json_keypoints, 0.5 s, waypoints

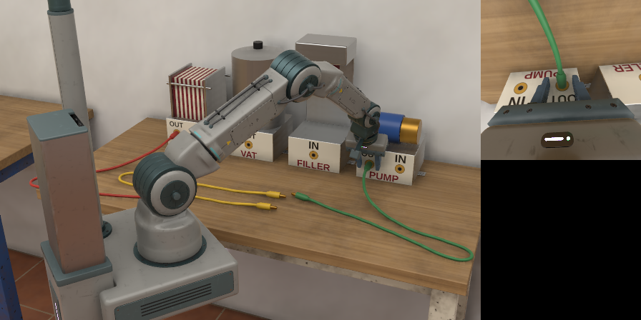R 757 184 58, 34 27 -90, -63 78 0, 44. Base. Camera -343 -1184 898, 40 81 -43, 89 -46 -3
{"arm": {"points": [716.4, 150.6, 166.0, 777.3, 158.6, 58.1, 737.3, 208.4, 58.1]}, "base": [0.0, 0.0, 0.000]}

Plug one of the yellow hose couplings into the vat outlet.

{"arm": {"points": [701.3, 145.3, 192.0, 762.4, 152.1, 84.0, 723.1, 202.9, 84.1]}, "base": [0.0, 0.0, -0.001]}
